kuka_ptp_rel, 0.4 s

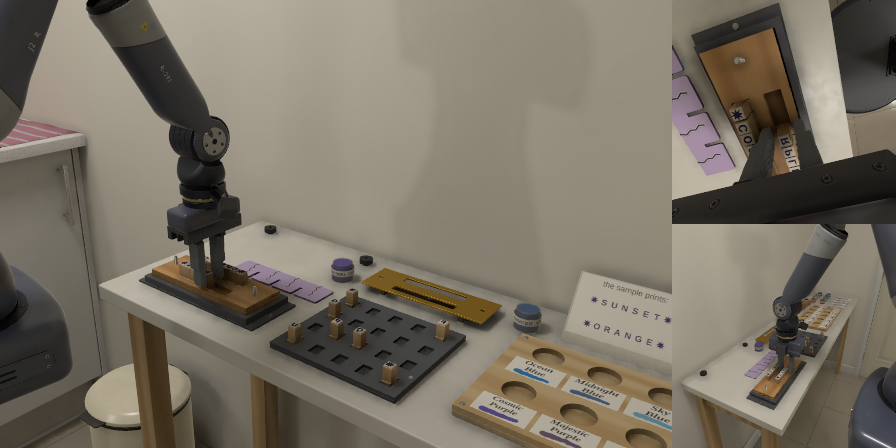R joints -1 42 108 0 30 84, 424 9 45, 0 0 -100, -99 -13 0, 26. Torso joints 547. Camera -95 -801 493, 66 66 -36, 71 -70 1

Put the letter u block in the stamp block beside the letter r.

PTP_REL {A1 0.35, A2 -2.25, A3 0.02, A4 0.01, A5 2.22, A6 -0.36}
